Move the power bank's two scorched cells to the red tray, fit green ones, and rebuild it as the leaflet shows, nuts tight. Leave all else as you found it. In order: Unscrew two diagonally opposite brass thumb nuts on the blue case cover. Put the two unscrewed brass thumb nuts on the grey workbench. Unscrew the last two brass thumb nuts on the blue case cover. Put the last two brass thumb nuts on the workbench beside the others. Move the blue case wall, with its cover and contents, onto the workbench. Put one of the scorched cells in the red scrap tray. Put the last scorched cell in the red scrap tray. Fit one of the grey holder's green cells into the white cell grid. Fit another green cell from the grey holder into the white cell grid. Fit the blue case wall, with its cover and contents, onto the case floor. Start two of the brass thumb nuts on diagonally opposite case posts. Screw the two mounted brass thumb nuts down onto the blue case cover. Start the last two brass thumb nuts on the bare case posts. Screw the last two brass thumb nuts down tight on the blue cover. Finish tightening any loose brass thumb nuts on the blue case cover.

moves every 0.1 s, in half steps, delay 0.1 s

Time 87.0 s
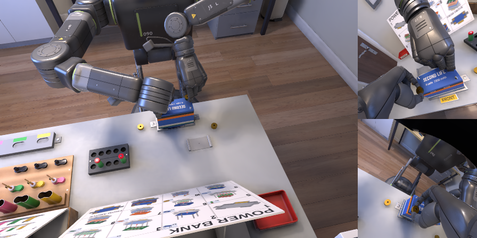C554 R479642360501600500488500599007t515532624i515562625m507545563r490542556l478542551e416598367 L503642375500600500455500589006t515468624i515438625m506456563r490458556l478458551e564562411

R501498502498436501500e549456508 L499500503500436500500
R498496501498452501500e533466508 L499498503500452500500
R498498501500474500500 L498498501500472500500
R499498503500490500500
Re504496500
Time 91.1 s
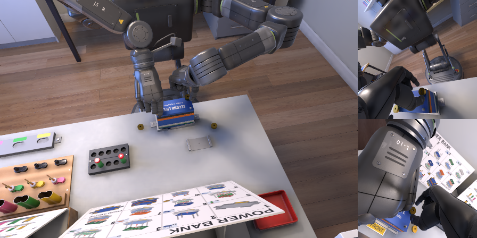C554 R479639359501600500517500401015t515526624i516568625m507543574r490540566l479539559e409545396 L503639375499600500549500413015t515474625i515432625m506456574r490460566l478461559e571597400

R499516503501520502500e511528470 L499516503499520498500
R499514503500510500500e504522477 L501514502500508500500
R499508503e501514487 L501508502500504500500
hold
hold
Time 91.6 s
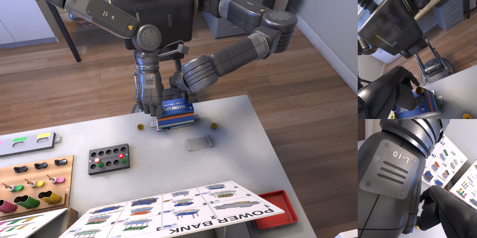C554 R479642359501600500503500400015t515526624i516568625m507543574r490540566l479539559e412550389 L503642375500600500536500407015t515474625i515432625m506456574r490460566l478461559e567599398

hold
R499498503500496500500t500501500i500499500e493508494 L498498501500496500500t501498500i500501500
R498498501498494501500t500504500i500495500e487514488 L498498501500492500500t501494500i500505500
R498498501498494501500e484516487 L498498501500492500500
R499498503500492500500t500504500i500495500e485516489 L499498503500492500500t500495500i500505500
R499498503500490500500t500499500i500495500e484514491 L499498503500490500500t499500500
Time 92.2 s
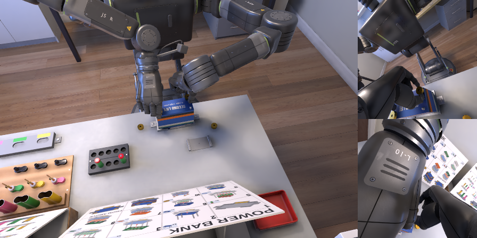C554 R479642359500600499506499400010t515528624i516564626m507543574r490540566l479539559e410552388 L503642375500600500540500408009t515470625i516436626m506456574r490460566l478461559e568599398

R501498502500484500500t500504499i500494498e483510494 L499498503500486500500t500493498i500506498m500500499r500499499
R501498502500472500500t501511497i502488496m500500497r500500497l500500498 L501498502500472500500t501487496i501512496m500500497r500500497l500500497
R499498503500458500500t501517495i503483494 L501498502500458500500t502481494i502516494l501500497
R499498503500444500500i503484494m500500497r500500497l501500497 L499498503500442500500m500500497r500500497e541496527
R499498503500432500500t500513496i502486495m500500497r500500497e436524502 L499496503500432500500i503516494m500500497r500500497l501499498
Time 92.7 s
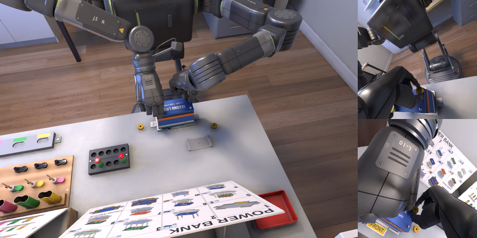C554 R479642359500600500527500404007t516531624i516562625m507544571r490540564l479539558e403556386 L503642375500600500558500419006t515468624i515438625m506456572r490460564l479461557e572599401

R499498503500426500500t500507498i501491497m500500497r500500497l501501498 L501496502498428501500i503516495m500500497r500500497l501499498
R499496503500426500500t499506499i501492498m500500497r500500497l500500498e436548491 L501498502498426501500t503482494m500500497r500500497l500500498e550488544
R499498503500428500500t500508498i502490497m500500497r500500497l500500498 L499498503500428500500m500500497r500500497l500500498
R499498503501430497500t499507498m500500497l500500498e451560485 L499496503500430500500
R501498502499432498500t500509498i502489497m500500497r500501497l500501498e458582476 L501498502498432501500m500500497r500499498l500499498
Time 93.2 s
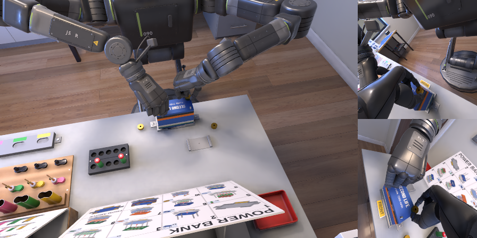C554 R479642360499600500579500439007t516531624i515562625m507544567r490540560l479539554e387565385 L503642375501600500595499470006t514468624i516438625m507456567r490460560l479460554e585596411

R498498501500430500500t499505499i501492498m500500497l500501498e468596470 L499498503498430501500
R498498501500428500500m500501498 L499498503500430500500
R498498501500424500500t499507498i501491497r500502499l500501499 L499498503501428502500m500499498r500499498l500499499
R498498501500424500500t499509498i501490497 L499498503500426500500e507450527
R499500503500424500500t500511497i502488496 L499498503500424500500
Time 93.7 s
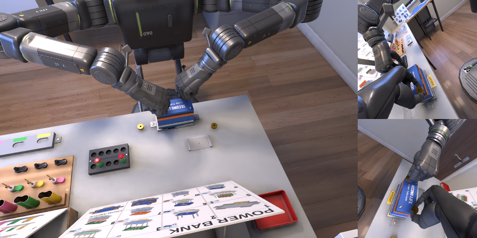C554 R479642359500600500600500498008t516531624i515562625m507545563r490541557l478541551e381585379 L503642375500600500595500533006t515468624i516438625m507456564r490459557l478459552e592589421

R499498503499426498500t500512496i503486495r499501499 L499498503500426500500t504483494r499498499
R499498503499426498500t499508498i502489497e548526474 L499498503500426500500
R498498501498424501500t499505499i501493498 L499498503500424500500
R498498501498426501500 L499498503500424500500
R498500501500426500500i501492498 L498498501500424500500e452468466
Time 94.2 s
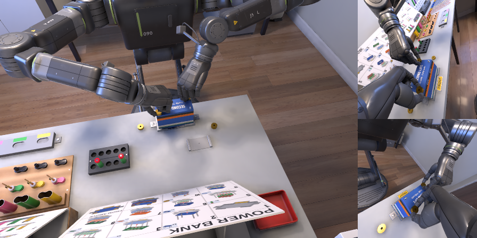C554 R479642360500600500579500561007t516531624i516562625m507545563r490543556l478541551e391594372 L503642375500600500553500584006t516468624i516438625m507455563r490457556l478458551e589577423

R498500501500426500500r500500501 L498498501499424498500
R498498501498426501500t499507498i501490497e571502484 L498498501501424497500
R499498503499424503500t500509497i502488496e574486490 L498498501501424497500e426466456
R498498501499424503500r500500499 L498498501501424497500
R498498501498426501500t500508498i502490497e565496495 L498498501499424498500
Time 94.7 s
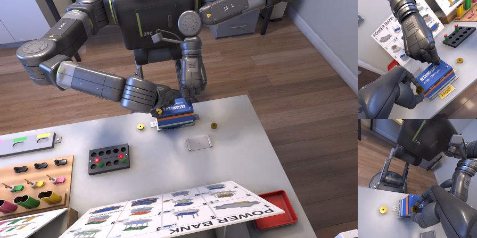C554 R479642360500600500523500597007t516531624i515562625m507545563r490543557l478541551e409596368 L503642375500600500489500599007t516468624i516438625m507455563r490457556l478458551e574569413

R498500501500426500500t499505499i501493498e560494500 L498498501500424500500
R500498500500426500500e558478505 L499498503502424499500
R501498502498436501500e546468507 L499498503502436499500
R501498502498452501500t500506498i501492498e533468508 L499498503501450497500
R499498503501470502500 L498498501501470497500
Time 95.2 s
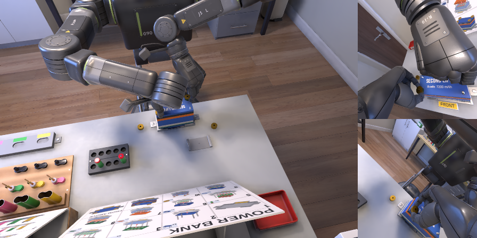C554 R479642360501600500459500591008t515531624i515562625m507545563r490543556l478541551e423592368 L503642375500600500431500572007t516468624i516438625m507455563r490457556l478458551e557565405

L498498501500486500500
Rr500500501
Ri501493498 L499498503500500500500
Rt500505499 Lt502485496i502515495
Rt500502499i501497499 L498496501t501493498i501507498
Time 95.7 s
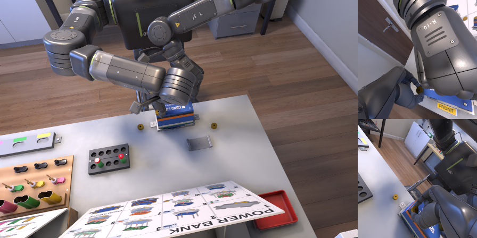C554 R479642360500600501448499585008t515531624i515562625m507545563r490543557l478541551e426590369 L503642375500600500421500562007t516468624i516438625m507455563r490457556l478458551e554565404

R501496502t500499500i500501500r500500499 L500494500t500501500i500499500
R500490500497504499500t500499500e499490503 L499490503500504500500
R498484501497510499500t500498500i500501500e496488501 L499484503500510500500t500501500i500498500
R499480503500532500500t500497500i500501500e484488502 L499480503500532500500t500502500i500498500
R499484503500558500500t500497500i500502500e469498497 L501484502500558500500t500504500i500497500
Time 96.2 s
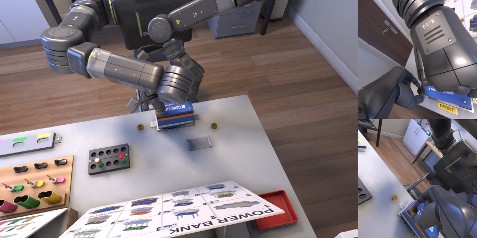C554 R479640359500600499452500588011t515529624i515564626m507545563r490542556l478541551e425588369 L502640375500600500425500566010t516470624i516436626m507455563r490457556l478458551e555564405

R498486501500584500500i500504500m500501503r500498503l501498502e444496499 L501486502500584500500i499497500m500501505r500502504l501502502e577508536
R499490503499602498500m499500505r500498506l501498505e422496503 L501490502501604502500t499502500m500501506r500501504l500501503e597522549
R499492503499612498500m499500506r500498506l501498505e407492509 L499492503500612500500t499501500m500500506r500502507l500502506e610536555
R499496503501612497500m500499504r500500502e403490515 L500498504500612500500m500500502e603554553
R498498501501606497500m500500502r500500502l500500502 L499500503500604500500m500500502r500500503l500500503e586542554
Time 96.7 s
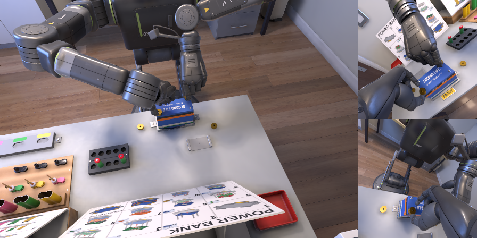C554 R479638360499600499534501594015t515526624i515568626m506545569r490540562l479539556e410586370 L503638375501600500500500600015t515474624i515432626m507456569r490459562l478460556e575567415

R498498501501594497500t500500501m500500502r500501503l500500502 L501498502499594503500m500500502r500500502l501500502
R499498503499586498500m500500502r500500502e429476528 L501498502501586502500r500500502
R499498503499580498500m500500502r500500502l500500502 L500500500501580502500m500500502
R499496503499578498500m500500502e451462535 L500498500501578502500m499500502r500500501l500500501
R499500503500576500500m500500502 L500498500501576502500m499500502e510540494
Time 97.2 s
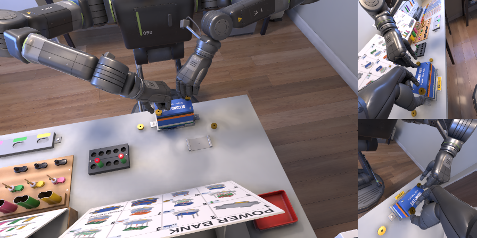C554 R479638360500600500592500539015t515526625i516568626m506544572r490540565l479539559e389580377 L503638375501600500573499569015t515474624i515432626m507456572r490459565l479461559e590578424

R500498500500578500500r500500501 L500498500500578500500m500500502
R501496502499582498500m500500501e505408550 L500496500498582501500
R500498504499582498500m500499501 L499500503501584502500
R500496504500566500500 L499498503501568502500m500500501
R501498502500548500500e567408555 L501500502500550500500e480518471
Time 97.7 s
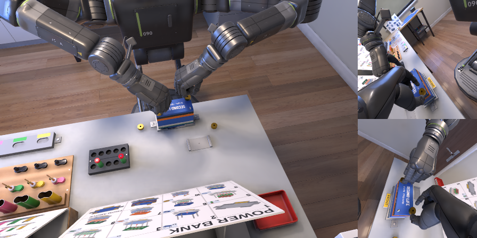C554 R479638360500600500595500470015t515526625i516568626m507544574r490540566l478539559e388560389 L503638375500600501600500504015t515474624i515432626m506456574r490459566l478461560e590589419

R500498500500540500500e573420553 L501500502497540499500
R498496501498538501500e564440546 L499498503500538500500
R499496503498538501500e544464528 L499498503500536500500
R499500503500540500500e533478519 L498498501500538500500
R499498503500546500500e535482516 L498498501500544500500
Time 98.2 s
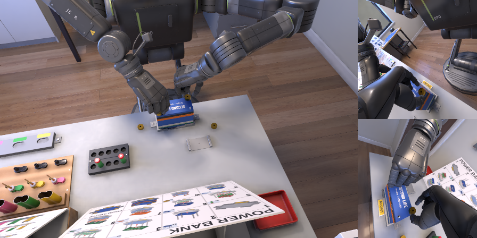C554 R479638360500600500578500438014t515526625i516568626m507543574r490540566l478539559e403542401 L503638375500600500595500468015t515474624i515432626m506456574r490459566l478461560e585593412

R498498501500552500500e523494504 L498500501499552498500
R501496502499558498500e510508487 L498498501499556498500
R501498502499560498500e507518474 L498498501500558500500
R500500500500564500500e514524466 L498500501500562500500
R501504502500566500500e523528461 L499504503499566498500
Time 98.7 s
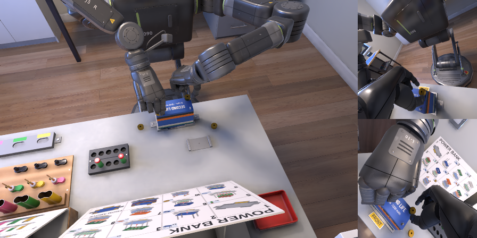C554 R479638359500600500540500408014t515526625i516568626m507543574r490540566l478539559e408542400 L503638375499600500569500427015t515474624i515432626m506456574r490459566l478461560e576595404

R499510503500556500500e525530460 L499510503501556497500
R499514503500538500500e518530465 L501514502500536500500
R499516503500520500500e510526470 L501514502500520500500
R501514502500510500500e504522477 L499514503499510498500
R501506502e501514487
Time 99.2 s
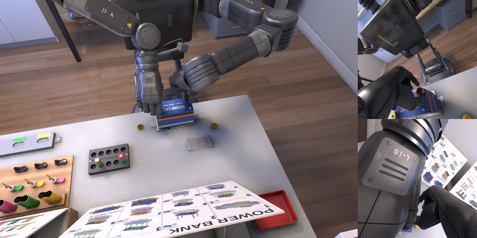C554 R479641360500600500504500400014t515526625i516568626m507543574r490540566l478539559e412549391 L503641375500600500538500407015t515474624i515432626m506456574r490459566l478461560e568597398

R499504503
L501498502500500500500
hold
Rt500503500i500498500 Lt500499500i500503500
R499498503500498500500t500506500i500495500 L500498500500498500500t500495500i500506500
R499496503500494500500i500495500e490512491 L500498500500494500500i500506500
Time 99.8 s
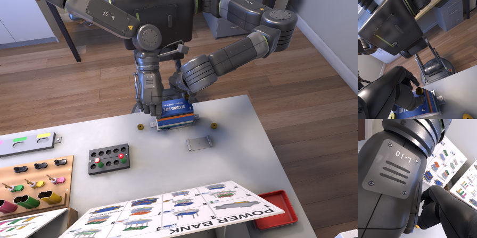C554 R479642360500600500503500400014t515527625i516568626m507543574r490540566l478539559e412550390 L503642375500600500537500407014t515474624i515433626m506456574r490459566l478461560e567598398

R499496503500492500500t500506500i500494500e483518485 L499498503500492500500t499495500i500506500
R501498502500492500500t500502499i500497499e483520485 L499500503500492500500t500499500i500503499
R501498502500490500500t500508497i501491497m500500499r500500499l500500499e485514491 L499500503500490500500t500494498i501508497m500500499l501500499
R499498503500488500500t501515495i502485495m500500497r500500497l501500497 L501498502500488500500t501488496i502513495m500500497r500500497l501500497
R499498503500476500500t501517494i503482494 L501498502498476501500t502483495i503517495
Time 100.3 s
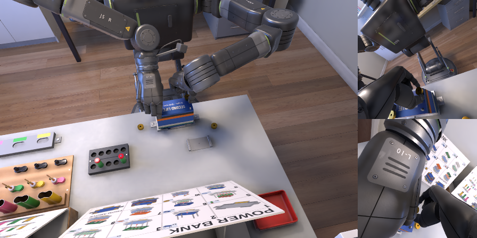C554 R479642360500600500509500400007t515531624i515564626m507543574r490540566l478539559e408554387 L503642375500600500543500410009t515470625i515438626m506456574r490459566l478461559e568598399

R499498503500460500500m500500497r500500497l501501497 L499498503500460500500i503517495m500500497r500500497l501500497
R498498501500444500500m500500497r500500497l501501497 L498498501500444500500t502484495m500500497r500500497l501500498
R500498500500434500500m500500497r500500497e438524501 L500498500500434500500i502516494m500500497l501500498e547494537
R501496502500428500500m500500497r500500497l500500498 L501498502498428501500t503484495m500500497r500500497l500500498
R501496502499426498500e435544494 L501498502498426501500
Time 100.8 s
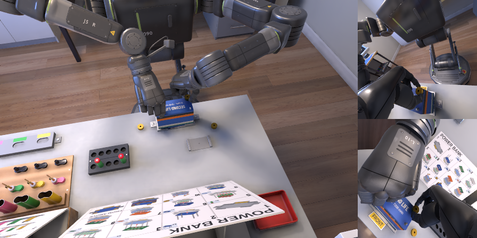C554 R479642360500600500547500412006t515532624i516563625m507544569r490540561l479540554e397558387 L503642375500600500575500433006t514469624i516439626m507456569r490460561l479461555e577598404

R499498503499428498500m500500497r500501497l500500498e442554489 L501498502500428500500m500500497r500499497l500500498
R498498501500430500500e454556486 L500498500500430500500
R500498500500430500500m500500497l500501499e459576478 L501498502498430501500t505484495m500500497r500499498l500499498
R501496502500430500500m500501498r499501499l500501499e467594470 L503498501498430501500
R499498503500428500500 L503498501500430500500m500499498r500499499l500499499
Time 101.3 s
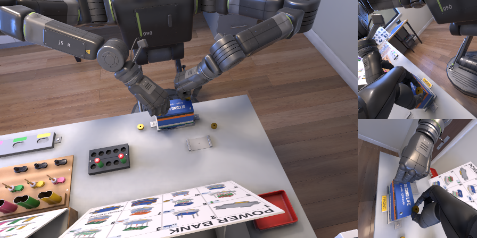C554 R479642360500600500591500458006t515532624i516562625m507544565r490541557l479540552e383572384 L503642375500600500600500492007t514469624i516439625m507456565r490459557l479460552e588594415

R498498501500424500500 L501498502500428500500e516456535
R500498500499424498500m500501499r500501499l500501499 L501498502498426501500
R501498502499424498500 L501498504498426501500m500500499r499499499l500499499
R499498503498426501500e539536474 L501498504500426500500
R499498503498426501500 L501498504499426498500
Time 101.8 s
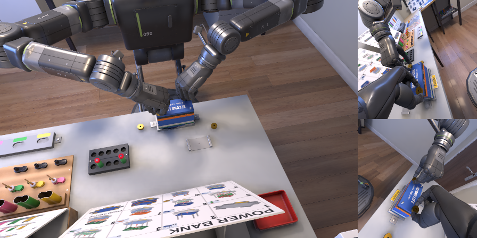C554 R479642360501600500597499523007t515532624i516563625m507545563r490542556l478542551e383591376 L503642375499600500584500555007t515469624i516439625m507455563r490458556l478459551e592583424

R499498503498424501500 L501498504499424498500
R499498503500424500500e563518475 L501498502499424498500
R501498502501424502500 L501498502499424498500
R501498502499426503500 L501498502499426498500e444468462
R501498502498426501500 L499498503501426497500
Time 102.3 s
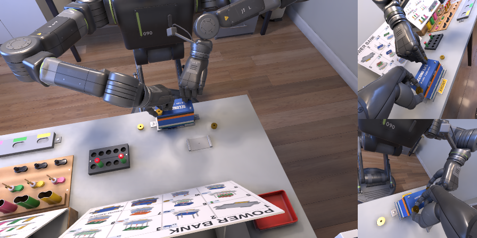C554 R479642360500600500561500579006t515532624i516563625m507545563r490543556l478542550e397596370 L503642375499600500531500595007t515468624i516438625m507455563r490457556l478458551e584573420

R499498503500426500500e571492489 L499498503501424497500e427464458
R499498503500426500500 L499498503499424498500t503487496i502515495
R499498503498426501500e568488497 L500498504499426498500t503485495i502517494
R501498502498426501500 L499498503500426500500t503487496i502514495
R501498502498426501500e561482501 L499498503502426499500t502489497i502512496e430488470
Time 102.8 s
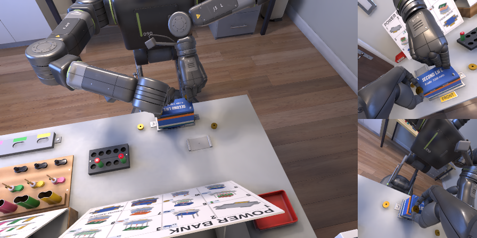C554 R479642360501600500499500600007t515532624i516563625m507545563r490543556l478542550e415596367 L503642375500600500465500594007t516469624i515438625m507455563r490457556l478458551e567565410

R499498503499434503500e550470506 L499498503502434499500t502491497i502510497
R499496503499448503500e536466509 L499498503499446498500t502489497i502512497
R499496503498466501500e525474507 L499498503500466500500t502487496i502514495
L499498503500486500500t502492498i501509498
Lt502494498i500507498
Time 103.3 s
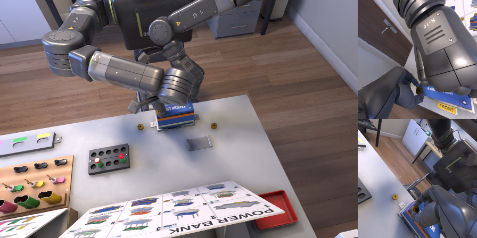C554 R479642360500600500449500586007t515532624i516562625m507545563r490543556l478542550e426589369 L503642375500600500422500563007t516469624i516438625m507455563r490457556l478458551e554563405

L499498503500500500500m500500501l501500501
Li501507498r500500501
R499496503500500500500t501508498i501492498 Lt501497499i501504499
Rt500499500i500499500 L499496503t500500501i500501500m500500499r500500499l500500499
R499490503500502500500i500501500 L499490503500502500500t500501500i500499500m500500499r500500499
R501484502500508500500t500499500i500502500 L498484501500508500500t500501500i500499500
